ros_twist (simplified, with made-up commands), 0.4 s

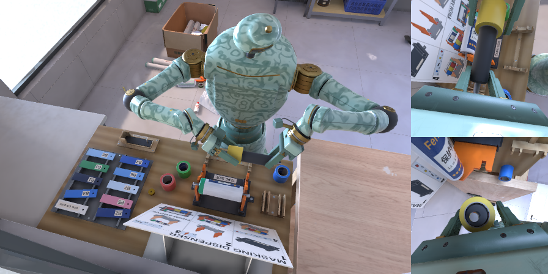R 521 20 206, 20 88 -44, -91 -1 -42, 74. L 521 134 211, 37 -49 -79, -91 0 -42, 36. Base. Camera 967 43 956, -55 -16 -82, -24 97 -3

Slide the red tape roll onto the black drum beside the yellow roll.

right_twist: {linear: {x: -0.007, y: -0.032, z: 0.014}, angular: {x: 0.00, y: 0.00, z: 0.00}}
right_gripper: {position: 0.074}
left_twist: {linear: {x: 0.000, y: 0.000, z: 0.000}, angular: {x: 0.00, y: 0.00, z: 0.00}}
left_gripper: {position: 0.027}
cmd_vel: {linear: {x: 0.000, y: 0.000}, angular: {z: 0.000}}
